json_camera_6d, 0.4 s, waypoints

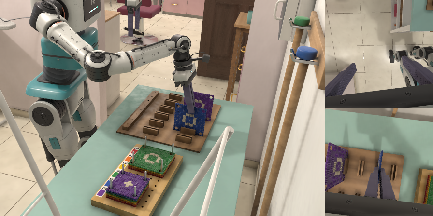R 111 5 1376, 19 90 39, -33 43 -84, 5. L -149 -408 1885, -6 88 48, -17 46 -87, 128. Base. Camera 775, 6 -88 -48
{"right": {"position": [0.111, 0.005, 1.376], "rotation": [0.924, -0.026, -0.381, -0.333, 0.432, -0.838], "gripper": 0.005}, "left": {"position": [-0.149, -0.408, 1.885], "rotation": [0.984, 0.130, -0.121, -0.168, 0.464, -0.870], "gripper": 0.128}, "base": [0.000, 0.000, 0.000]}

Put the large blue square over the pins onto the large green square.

{"right": {"position": [0.112, -0.015, 1.365], "rotation": [0.924, -0.026, -0.381, -0.334, 0.432, -0.838], "gripper": 0.000}, "left": {"position": [-0.149, -0.408, 1.885], "rotation": [0.984, 0.130, -0.121, -0.168, 0.464, -0.870], "gripper": 0.128}, "base": [0.000, 0.000, 0.000]}
